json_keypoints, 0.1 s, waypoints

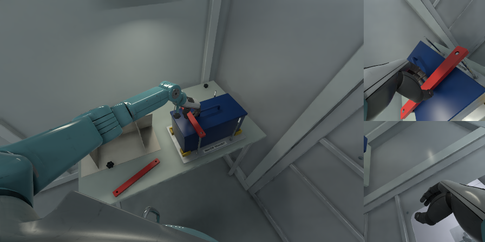R 433 -444 1103, 43 -31 -84, 89 -1 46, 30, tips 15 24 124, 21 69 125, 4 69 125. L 607 144 933, 9 10 -99, -66 75 1, 23, tips 15 -29 124, 22 -67 125, 4 -67 126. Base. Head 18 50. Camera 101 24 1512, 61 20 -77, 31 -95 0
{"right": {"points": [381.0, -406.4, 1204.7, 411.1, -443.8, 1091.9, 455.1, -444.4, 1114.8], "thumb": [14.9, 24.4, 124.1], "index": [21.5, 69.0, 125.2], "middle": [4.2, 69.1, 125.4]}, "left": {"points": [596.1, 131.6, 1051.8, 593.1, 159.8, 933.3, 621.4, 127.5, 932.7], "thumb": [15.4, -29.1, 124.0], "index": [22.1, -67.0, 125.1], "middle": [3.7, -67.1, 126.2]}, "base": [0.0, 0.0, 0.000], "head": [0.313, 0.872]}

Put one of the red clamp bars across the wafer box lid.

{"right": {"points": [380.8, -407.4, 1205.0, 411.1, -444.1, 1091.9, 455.7, -444.4, 1115.2], "thumb": [15.0, 23.9, 123.9], "middle": [4.7, 68.4, 125.4]}, "left": {"points": [596.0, 131.4, 1045.8, 598.0, 154.1, 927.2, 616.6, 133.2, 926.8], "thumb": [15.4, -44.7, 119.1], "index": [21.6, -57.7, 122.7], "middle": [3.9, -60.8, 124.3]}, "base": [-0.1, 0.1, 0.000]}
